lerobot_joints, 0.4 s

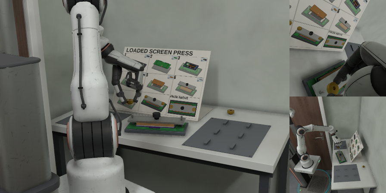R joints -50 7 108 -65 85 68, 470 278 119, -8 -14 -99, 87 -50 0, 12, tips 22 42 176, 22 87 178, 10 64 89, -14 61 79, -31 60 72. Torso joints 433. Base. Camera -498 -710 519, 70 66 -27, 68 -73 -3
{"j1.pos": -49.9, "j2.pos": 7.0, "j3.pos": 107.9, "j4.pos": -65.1, "j5.pos": 84.9, "j6.pos": 67.8, "grip.pos": 9, "thumb_x.pos": 22.4, "thumb_y.pos": 42.1, "thumb_z.pos": 176.3, "index_x.pos": 22.2, "index_y.pos": 87.2, "index_z.pos": 177.9, "middle_x.pos": 9.6, "middle_y.pos": 64.0, "middle_z.pos": 88.8, "ring_x.pos": -14.4, "ring_y.pos": 60.7, "ring_z.pos": 79.4, "little_x.pos": -31.4, "little_y.pos": 59.7, "little_z.pos": 72.0, "t1.pos": 432.8, "forward.pos": 0.0, "left.pos": 0.0, "turn_left.pos": 0.0}

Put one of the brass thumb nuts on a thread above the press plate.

{"j1.pos": -49.8, "j2.pos": 8.4, "j3.pos": 110.5, "j4.pos": -64.8, "j5.pos": 81.5, "j6.pos": 71.6, "grip.pos": 0, "thumb_x.pos": 23.5, "thumb_y.pos": 54.2, "thumb_z.pos": 173.3, "index_x.pos": 23.7, "index_y.pos": 75.3, "index_z.pos": 175.1, "middle_x.pos": 9.6, "middle_y.pos": 64.0, "middle_z.pos": 88.7, "ring_x.pos": -14.7, "ring_y.pos": 60.8, "ring_z.pos": 79.3, "little_x.pos": -30.8, "little_y.pos": 59.7, "little_z.pos": 72.0, "t1.pos": 432.9, "forward.pos": 0.0, "left.pos": 0.0, "turn_left.pos": 0.0}
